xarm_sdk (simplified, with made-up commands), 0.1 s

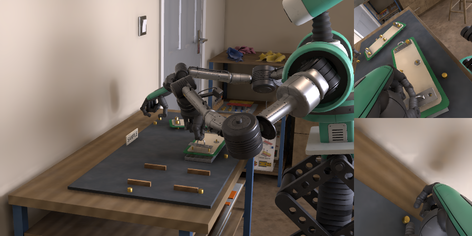R 691 -244 36, 0 0 -100, 100 0 0, 17, tips 17 24 106, 17 69 108, 6 44 74, -10 40 66, -21 39 60. L 409 105 72, -12 6 -99, -5 100 6, 0, tips 18 -38 106, 19 -51 108, 7 -44 70, -10 -40 62, -21 -39 56. Base. Camera -4 1742 600, 28 -92 -26, -96 -29 1
right.set_servo_cartesian([690.6, -244.3, 36.1, 179.7, 0.1, 89.9])
right.set_gripper_position(151)
right.move_thumb(17.1, 24.4, 106.4)
right.move_index(17.2, 69.3, 107.9)
right.move_middle(6.3, 43.6, 73.9)
right.move_ring(-9.6, 40.1, 66.0)
right.move_little(-21.2, 38.8, 59.5)
left.set_servo_cartesian([409.2, 105.4, 71.7, 176.3, -6.8, -176.9])
left.set_gripper_position(0)
left.move_thumb(17.5, -38.1, 106.4)
left.move_index(19.2, -50.7, 108.1)
left.move_middle(6.8, -43.6, 69.6)
left.move_ring(-9.5, -40.4, 62.0)
left.move_little(-20.9, -39.3, 56.2)
base.move(0.0, 0.0, 0.0)

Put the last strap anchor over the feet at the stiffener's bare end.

right.set_servo_cartesian([690.8, -244.5, 35.8, 179.7, 0.1, 89.9])
right.set_gripper_position(153)
right.move_thumb(16.4, 24.5, 106.2)
right.move_index(17.4, 68.7, 107.8)
right.move_middle(6.3, 43.7, 74.0)
right.move_ring(-9.7, 40.1, 66.2)
right.move_little(-21.0, 38.8, 59.5)
left.set_servo_cartesian([409.1, 105.5, 65.3, 175.9, -8.0, -177.0])
left.move_thumb(18.5, -42.2, 104.3)
left.move_index(20.1, -46.3, 105.1)
left.move_middle(6.7, -43.7, 69.8)
left.move_ring(-9.6, -40.4, 62.0)
left.move_little(-20.6, -39.3, 56.2)
base.move(0.1, 0.1, 0.0)
